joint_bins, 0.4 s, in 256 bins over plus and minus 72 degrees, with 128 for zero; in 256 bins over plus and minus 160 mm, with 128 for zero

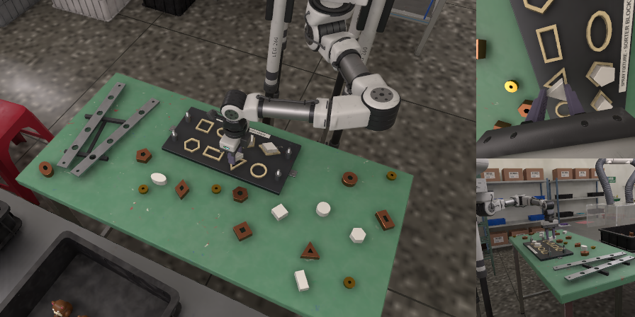R joints -29 96 95 122 -92 -83 11, 589 -219 64, 1 0 -100, -97 25 -1, 34. Torso joints 615. Base. Camera 1272 -89 1023, -57 -10 -81, -18 98 0

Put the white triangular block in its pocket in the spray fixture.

128 127 130 128 130 129 127 55 127 128 128 128
